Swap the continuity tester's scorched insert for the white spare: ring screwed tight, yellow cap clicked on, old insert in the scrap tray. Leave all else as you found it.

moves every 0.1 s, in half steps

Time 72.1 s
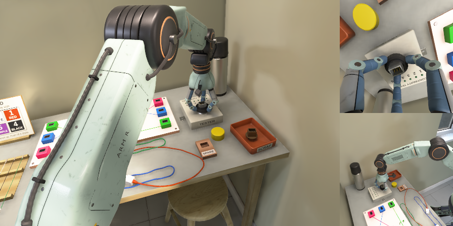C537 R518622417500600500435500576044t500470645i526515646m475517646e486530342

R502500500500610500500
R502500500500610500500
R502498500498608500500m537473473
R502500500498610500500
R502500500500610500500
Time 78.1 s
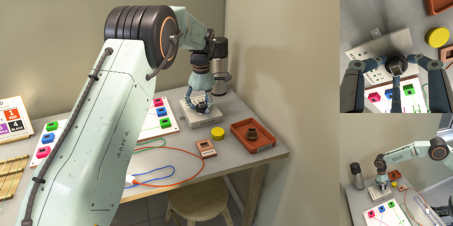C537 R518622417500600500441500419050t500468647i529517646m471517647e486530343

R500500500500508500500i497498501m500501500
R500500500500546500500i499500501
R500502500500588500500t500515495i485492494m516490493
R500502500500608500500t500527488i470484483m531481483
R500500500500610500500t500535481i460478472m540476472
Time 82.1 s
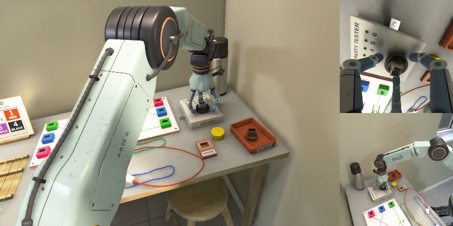C537 R518623417500600500514500401063t500460646i534520646m466520646e486530343

R500500500500400500500
R500500500500398500500
R500500500500400502500
R500500500502400502500
R502500500502400500500
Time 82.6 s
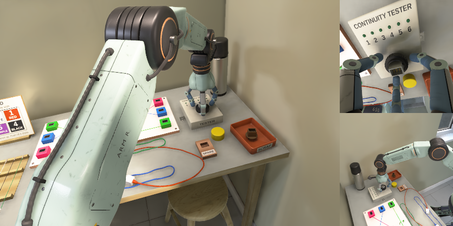C537 R518623417500600500588500453064t500460646i535520646m466520646e486530343

R500500500500398500500
R500500500500400500500
R500500500500400500500
R500500500500400500500
R500500500500398502500
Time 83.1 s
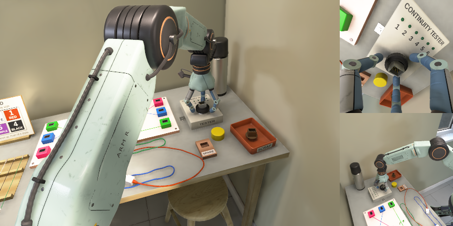C537 R518623417500600500593500536064t500460646i535520646m466520646e486530343

R500500500500400502500
R500500500500402500500
R500500500500400500500
R500500500500400500500
R500500500500402500500
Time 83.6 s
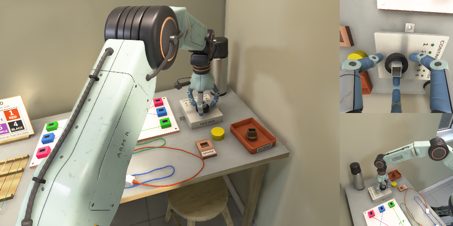C537 R518623417500600500514500599064t500460646i535520646m466520646e487530343

R500500500500402500500
R500500500500406500500t500504500i496498500m504498500
R500500500500438500500
R500500500500474500500t500504500
Rt500504500i496498500m504498500
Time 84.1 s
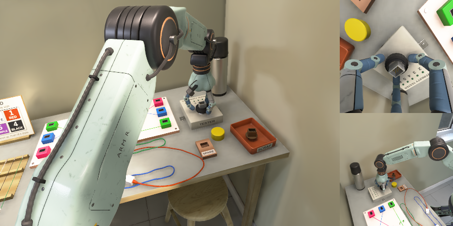C537 R518623417500600500451500587056t500464646i531518646m469518646e486530343

Rt500504500i497498500m504498500
R500500500500500500500t500504500i497498500m504498500
Rt500504500i497498500m504498500
R500500500500506500500t500504500i500499500m499500500
R500500500500540500500t500506499i492495498m508495498
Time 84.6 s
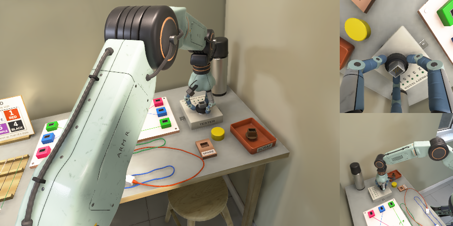C537 R518623417500600500452500588049t500468646i529517646m472517647e486530343

R500500500500576500500t500518493i476486489m524486489
R500500500500594500500t500530485i463479477m537478476
R500500500500594500500t500532483i461478474m539477473
R500500500500594500500
R500500500500594500500m537478474
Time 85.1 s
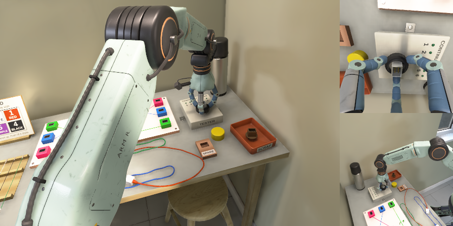C537 R518623417500600500532500595044t500470646i527516646m475515646e487530343

R500498500500596500500i462477474
R500498502500596500500
R500500502500596500500
R500500502500596498500
R500498502500596498500
